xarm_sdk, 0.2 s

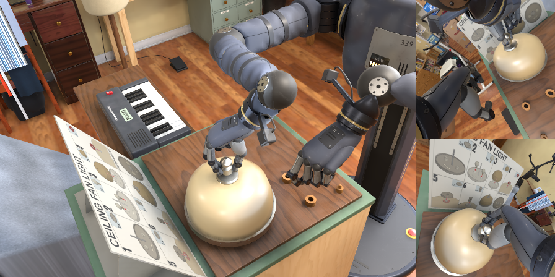R 616 -133 170, 0 0 -100, 60 -80 0, 16, tips 14 30 124, 25 61 126, 6 61 125, -10 43 56, -22 41 51. L 539 39 185, 0 0 -100, -94 34 0, 32, tips 16 -14 108, 16 -79 109, 6 -44 74, -10 -40 66, -21 -39 60. Camera 1018 266 778, -49 -55 -67, -68 73 -9
right.set_servo_cartesian([616.0, -132.6, 170.4, 180.0, -0.1, 36.7])
right.set_gripper_position(144)
right.move_thumb(14.2, 29.9, 124.4)
right.move_index(24.5, 61.1, 125.9)
right.move_middle(6.0, 61.2, 125.2)
right.move_ring(-9.8, 42.9, 55.9)
right.move_little(-21.7, 41.4, 51.1)
left.set_servo_cartesian([539.2, 38.9, 185.1, -180.0, 0.0, -109.7])
left.set_gripper_position(286)
left.move_thumb(15.5, -14.3, 107.7)
left.move_index(15.8, -79.4, 108.7)
left.move_middle(6.5, -43.6, 74.0)
left.move_ring(-9.7, -40.0, 65.8)
left.move_little(-21.3, -38.8, 59.8)

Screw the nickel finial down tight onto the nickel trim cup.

right.set_servo_cartesian([616.8, -131.5, 170.3, 180.5, 0.1, 18.8])
right.set_gripper_position(24)
right.move_thumb(14.2, 28.9, 124.4)
right.move_index(24.5, 62.1, 125.9)
right.move_middle(6.0, 61.2, 124.2)
right.move_ring(-9.9, 42.3, 56.1)
right.move_little(-21.3, 41.4, 51.1)
left.set_servo_cartesian([540.0, 40.4, 184.4, -180.0, -0.1, -109.7])
left.set_gripper_position(288)
left.move_thumb(15.5, -14.1, 107.7)
left.move_index(15.8, -79.5, 108.7)
left.move_middle(6.5, -43.9, 73.8)
left.move_ring(-9.8, -40.0, 65.8)
left.move_little(-20.7, -38.6, 59.3)
